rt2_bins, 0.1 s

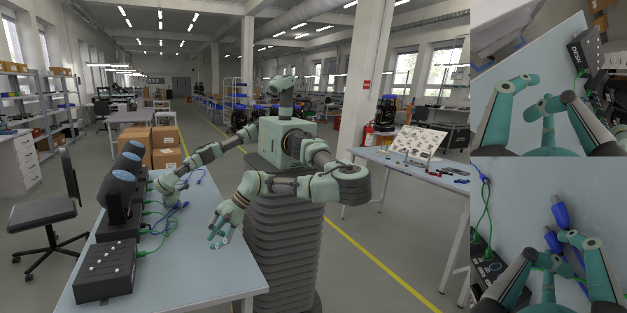R 559 -169 880, -19 -62 -76, 23 73 -64, 35, tips 0 28 102, 21 13 147, -21 12 147. L 473 382 1019, 65 0 -76, 76 0 65, 36, tips 0 -28 102, 22 -12 147, -21 -13 147. Base. Camera 588 1050 1505, -27 -92 -29, -96 28 1

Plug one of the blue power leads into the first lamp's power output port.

0 128 128 128 128 128 128 191 128 128 128 128 128 128 128 128 128 128 128 128 128 128 128 190 128 128 128 128 128 128 128 128 128 128 128 128
